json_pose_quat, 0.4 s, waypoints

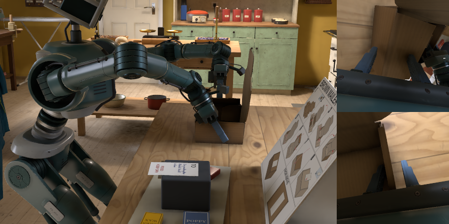R 558 -101 25, 56 -7 -83, 8 -99 14, 36. L 522 131 87, 5 -61 -79, 7 -79 61, 65. Base. Camera 645 -1493 500, -18 94 -27, 98 19 1
{"right": {"position": [0.558, -0.101, 0.025], "rotation": [0.054, 0.954, 0.058, 0.288], "gripper": 0.036}, "left": {"position": [0.522, 0.131, 0.087], "rotation": [0.323, 0.946, 0.040, 0.014], "gripper": 0.065}, "base": [0.000, 0.000, 0.000]}

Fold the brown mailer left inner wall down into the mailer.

{"right": {"position": [0.559, -0.102, 0.019], "rotation": [0.056, 0.954, 0.056, 0.290]}, "left": {"position": [0.524, 0.116, 0.072], "rotation": [0.154, 0.987, 0.042, 0.007], "gripper": 0.059}, "base": [0.000, 0.000, -0.001]}
